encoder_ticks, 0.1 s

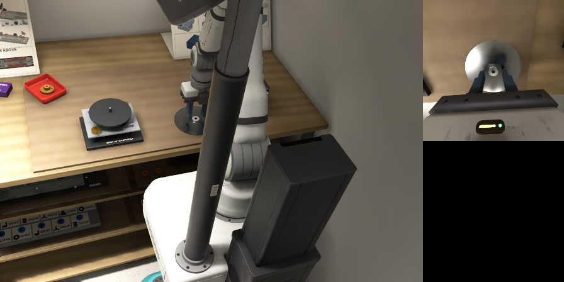R joints 5 26 133 0 21 -6, 436 -33 39, 0 0 -100, 1 -100 0, 39. Torso joints 480. Base. Camera -541 403 981, 63 -33 -70, -34 -93 13
2106,2342,3561,2051,2290,1981,39,480,0,0,2048

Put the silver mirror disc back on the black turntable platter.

2106,2364,3561,2051,2266,1981,39,480,0,0,2048
